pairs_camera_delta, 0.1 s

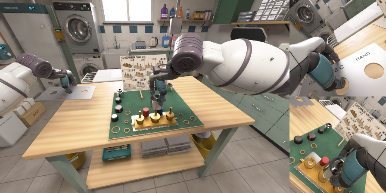R 59 5 519, -1 84 55, -38 -51 77, 35, tips 22 21 153, 22 96 155, 9 56 79. L -473 -52 697, -3 72 69, 17 68 -71, 50, tips 22 -23 153, 30 -93 155, 6 -93 155. Base. Head -10 33. Camera 479, 0 -84 -55

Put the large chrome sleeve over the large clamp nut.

R: position x=+1 y=+20 z=+14 rotation rx=+0.0 ry=+0.0 rz=-0.2 grip=-15 thumb thumb_x=+1 thumb_y=+16 thumb_z=-2 index index_x=+1 index_y=-14 index_z=-2 middle middle_x=+0 middle_y=+0 middle_z=+0 | L: position x=+0 y=-1 z=-1 rotation rx=-0.3 ry=+0.0 rz=-0.1 grip=-15 thumb thumb_x=+1 thumb_y=-14 thumb_z=-2 index index_x=+0 index_y=+9 index_z=-1 middle middle_x=+0 middle_y=+3 middle_z=-1 | base forward=+0 left=+0 turn_left=+0.0 | head pan=+0.0 tilt=+0.1
